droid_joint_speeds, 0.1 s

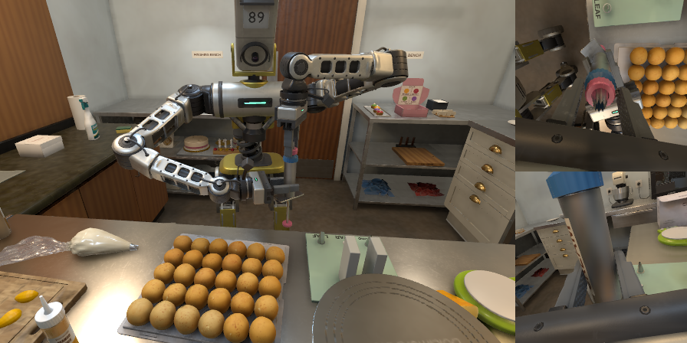R joints 68 34 -98 103 9 27 -125, 369 91 189, -9 100 0, 100 9 0, 33. L joints 117 30 -95 108 -65 91 -40, 371 81 299, 1 0 -100, 89 -46 0, 42. Torso joints 438. Base. Camera 1041 -57 560, -90 6 -44, 7 100 0

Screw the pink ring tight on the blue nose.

[0.01, -0.01, 0.00, 0.00, 0.00, -0.01, 0.01, 1.00, 0.21, 0.00, -0.25, -0.01, 0.13, -0.16, 1.46, 0.62, -0.002, 0.000, 0.000, 0.00]
